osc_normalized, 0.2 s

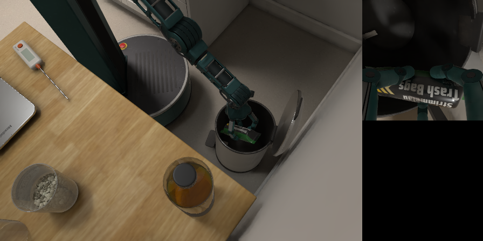R 461 -421 356, 19 -41 -89, 21 -87 44, 46, tips 0 -24 147, 20 11 147, -41 24 153. Camera 297 -823 1412, -7 41 -91, 99 -9 -12

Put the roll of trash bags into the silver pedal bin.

[-0.001, -0.001, -0.128, 0.000, 0.000, 0.000, 0.58, 0.000, 0.000, 0.000, 0.000, 0.000, 0.000, 0.000, 0.000, 0.000]
